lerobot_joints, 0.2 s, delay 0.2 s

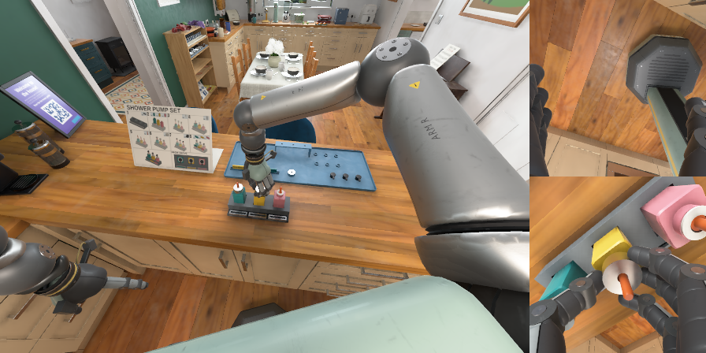R joints 110 14 -122 92 -65 21 -51, 535 -81 1059, -6 -4 -100, -79 -61 7, 28, tips 0 -20 144, 23 18 146, 0 26 147, -23 6 143. L joints 125 85 -134 143 -82 -6 -124, 299 362 1038, 0 0 -100, 0 -100 0, 126, tips 0 76 145, 23 -74 147, 0 -74 147, -23 -74 147. Torso joints 864. Base. Camera 132 -14 1589, 65 -15 -75, -22 -98 0
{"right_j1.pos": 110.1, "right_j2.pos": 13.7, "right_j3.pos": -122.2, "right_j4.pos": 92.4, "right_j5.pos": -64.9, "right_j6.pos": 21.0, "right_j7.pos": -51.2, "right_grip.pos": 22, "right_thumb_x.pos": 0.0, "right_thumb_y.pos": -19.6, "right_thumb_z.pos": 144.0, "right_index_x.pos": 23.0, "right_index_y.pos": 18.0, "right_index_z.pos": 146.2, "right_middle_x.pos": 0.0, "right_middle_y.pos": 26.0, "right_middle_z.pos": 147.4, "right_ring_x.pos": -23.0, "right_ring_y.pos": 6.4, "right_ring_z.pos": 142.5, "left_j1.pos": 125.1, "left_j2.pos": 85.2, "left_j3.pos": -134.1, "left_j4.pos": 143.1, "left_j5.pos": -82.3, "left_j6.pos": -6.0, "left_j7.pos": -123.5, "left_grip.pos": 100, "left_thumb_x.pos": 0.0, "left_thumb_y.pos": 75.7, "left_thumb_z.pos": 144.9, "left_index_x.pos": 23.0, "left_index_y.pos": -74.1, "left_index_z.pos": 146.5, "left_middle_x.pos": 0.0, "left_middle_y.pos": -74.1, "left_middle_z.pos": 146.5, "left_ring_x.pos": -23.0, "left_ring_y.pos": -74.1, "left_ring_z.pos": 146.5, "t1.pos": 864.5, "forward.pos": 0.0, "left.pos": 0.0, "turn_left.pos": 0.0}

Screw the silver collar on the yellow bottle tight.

{"right_j1.pos": 105.2, "right_j2.pos": 18.7, "right_j3.pos": -114.6, "right_j4.pos": 91.7, "right_j5.pos": -69.9, "right_j6.pos": 18.0, "right_j7.pos": -7.4, "right_grip.pos": 10, "right_thumb_x.pos": 0.0, "right_thumb_y.pos": 1.4, "right_thumb_z.pos": 135.0, "right_index_x.pos": 23.0, "right_index_y.pos": 5.0, "right_index_z.pos": 141.2, "right_middle_x.pos": 0.0, "right_middle_y.pos": 3.9, "right_middle_z.pos": 140.4, "right_ring_x.pos": -23.0, "right_ring_y.pos": 5.6, "right_ring_z.pos": 142.6, "left_j1.pos": 125.2, "left_j2.pos": 85.3, "left_j3.pos": -134.1, "left_j4.pos": 143.3, "left_j5.pos": -82.4, "left_j6.pos": -5.9, "left_j7.pos": -123.4, "left_grip.pos": 100, "left_thumb_x.pos": 0.0, "left_thumb_y.pos": 75.8, "left_thumb_z.pos": 144.9, "left_index_x.pos": 23.0, "left_index_y.pos": -74.1, "left_index_z.pos": 146.5, "left_middle_x.pos": 0.0, "left_middle_y.pos": -74.1, "left_middle_z.pos": 146.5, "left_ring_x.pos": -23.0, "left_ring_y.pos": -74.1, "left_ring_z.pos": 146.5, "t1.pos": 864.1, "forward.pos": 0.0, "left.pos": -0.2, "turn_left.pos": 0.0}
